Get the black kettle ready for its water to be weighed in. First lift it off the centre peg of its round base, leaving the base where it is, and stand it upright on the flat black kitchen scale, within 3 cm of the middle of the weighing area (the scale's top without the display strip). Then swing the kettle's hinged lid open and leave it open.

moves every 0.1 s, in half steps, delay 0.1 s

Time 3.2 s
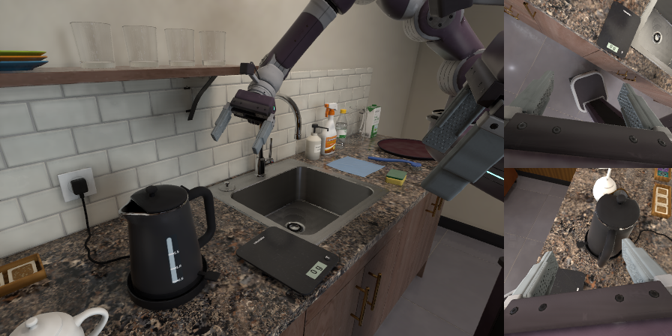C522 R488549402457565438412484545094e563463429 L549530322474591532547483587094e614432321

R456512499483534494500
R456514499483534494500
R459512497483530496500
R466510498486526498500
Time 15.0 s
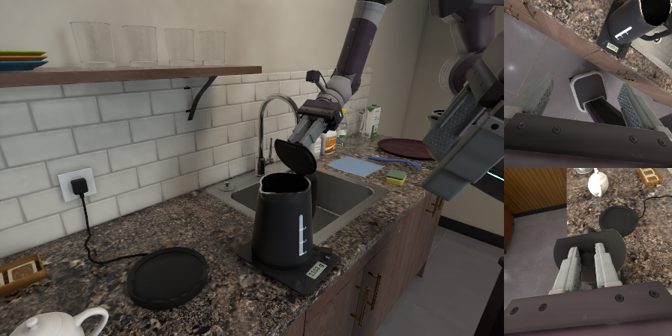C522 R525550407440555442431500572024e582453433 L549530322474591532547483587094e614432321

R525500521498500502500
hold
R504502503500500500500
hold
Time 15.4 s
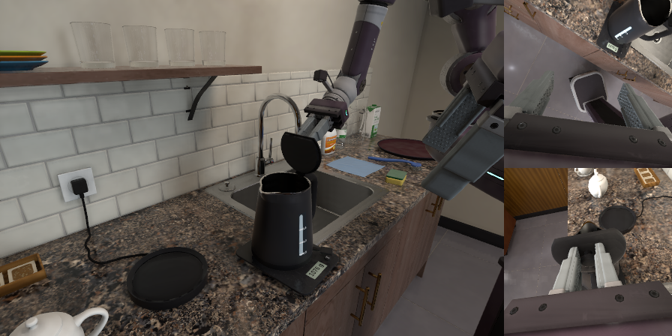C522 R529550411439553441431500572023e584453437 L549530322474591532547483587094e614432321

hold
R502500500500500500519
hold
hold
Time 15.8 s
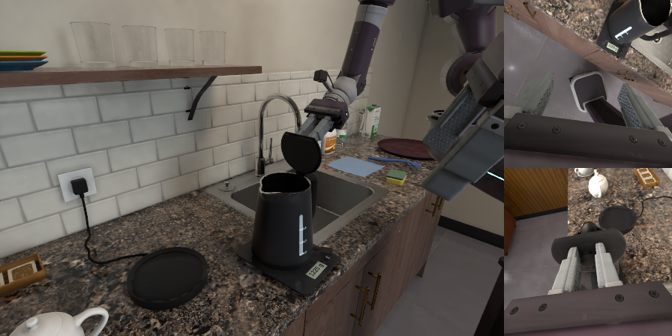C522 R530550411439553441431500572040e584454437 L549530322474591532547483587094e614432321

hold
R502498500502500500506
R509488505502500498500
R516476512502500498513
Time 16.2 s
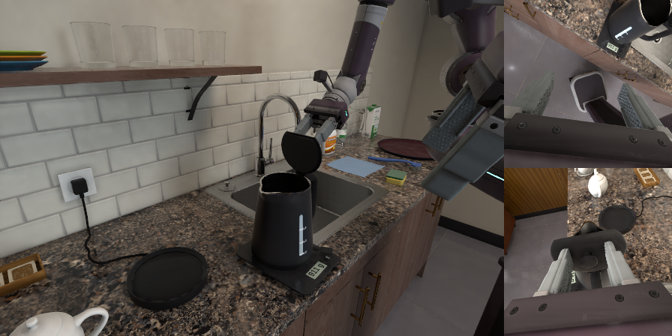C522 R530550411439553441431500572048e584454437 L549530322474591532547483587094e614432321

R525462523502500498500
R534452530503500496513
R536446532505500495500
R534448530503500496506
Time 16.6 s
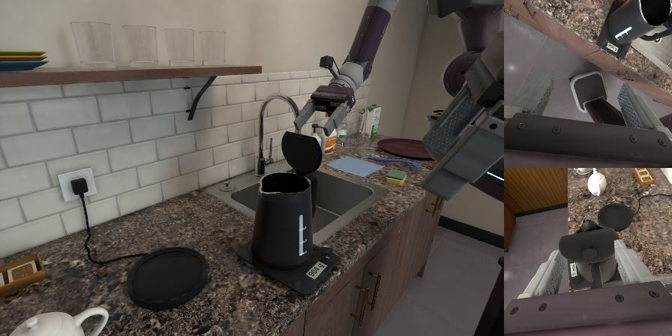C522 R535542417440556443431500572074e592447437 L549530322474591532547483587094e614432321

R527458525503498496500
R518470518
R509484509
hold
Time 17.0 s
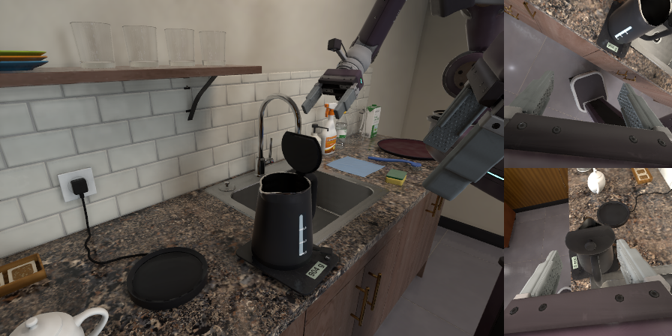C522 R540533422442559444431500572080e603440434 L549530322474591532547483587094e614432321

hold
hold
hold
hold
